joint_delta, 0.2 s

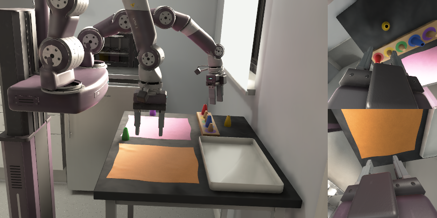R joints 11 10 31 121 0 19 -101, 333 -244 1006, 1 0 -100, 100 0 1, 59. L joints 11 60 10 57 7 49 -53, 611 272 966, 10 -8 -99, -61 -80 0, 53. Torso joints 795. Base. Camera 377 -1165 1373, 0 95 -31, 100 2 5

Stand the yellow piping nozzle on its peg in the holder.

R500499500501501500499500 L478541492458547463545500 B500500500
